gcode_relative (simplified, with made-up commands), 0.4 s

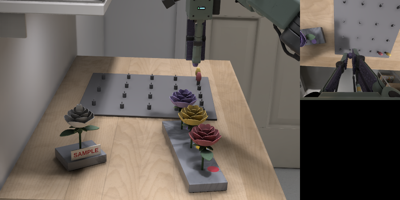R 600 -15 988, -1 -1 -100, 5 -100 1, 12. Base. Camera 702 1134 1327, 0 -93 -37, -100 -1 3

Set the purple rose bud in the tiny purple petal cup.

G91 G1 X18.8 Y86.4 Z16.0 A0.3 B-0.2 C3.4 S10.5
